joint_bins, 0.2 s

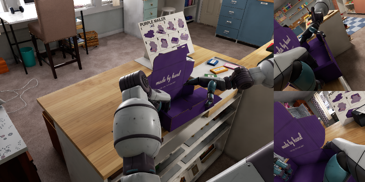R joints 28 63 -49 121 26 -9 101, 534 -113 48, 6 91 -40, 100 -8 -3, 119, tips 21 -25 144, 30 140 146, 6 141 147. L joints 39 37 -29 113 75 -83 -45, 548 110 40, 1 -5 -100, -3 100 -5, 6, tips 22 -46 151, 29 -71 152, 6 -74 153. Torso joints 533. Base. Camera 105 647 652, 61 -56 -57, -68 -74 0

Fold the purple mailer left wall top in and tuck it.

128 132 128 128 130 129 129 255 129 127 128 128 129 128 128 127 129 128 128 128 128 128 128 128 0 128 127 128 128 128 128 128 128 128 128 128 128 128
